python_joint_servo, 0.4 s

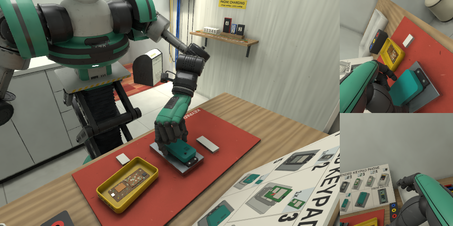R joints 2 28 54 139 78 -78 37, 406 -345 274, 51 66 -55, 86 -39 33, 96, tips 15 -12 123, 21 106 124, 4 106 125, -13 107 122, -28 104 102. L joints 60 30 -53 98 64 -66 -40, 549 12 48, 34 3 -94, -8 100 0, 38, tips 15 -10 124, 15 -84 126, 6 -43 73, -10 -40 63, -22 -39 57. Torso joints 213. Base. Camera 871 -253 425, -66 51 -55, 61 79 0
right.servo_j([0.042, 0.496, 0.949, 2.430, 1.355, -1.357, 0.652])
right.gripper.move(0.096)
right.move_thumb(0.015, -0.012, 0.123)
right.move_index(0.021, 0.106, 0.124)
right.move_middle(0.004, 0.106, 0.125)
right.move_ring(-0.013, 0.107, 0.122)
right.move_little(-0.028, 0.104, 0.102)
left.servo_j([1.053, 0.526, -0.922, 1.715, 1.122, -1.158, -0.700])
left.gripper.move(0.038)
left.move_thumb(0.015, -0.010, 0.124)
left.move_index(0.015, -0.084, 0.126)
left.move_middle(0.006, -0.043, 0.073)
left.move_ring(-0.010, -0.040, 0.063)
left.move_little(-0.022, -0.039, 0.057)
torso.move(0.213)
base.move(0.000, 0.000, 0.000)

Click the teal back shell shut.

left.servo_j([1.061, 0.525, -0.918, 1.722, 1.125, -1.169, -0.692])
left.gripper.move(0.037)
left.move_thumb(0.015, -0.011, 0.124)
left.move_index(0.015, -0.083, 0.126)
left.move_middle(0.006, -0.043, 0.074)
left.move_ring(-0.010, -0.040, 0.066)
left.move_little(-0.022, -0.040, 0.059)
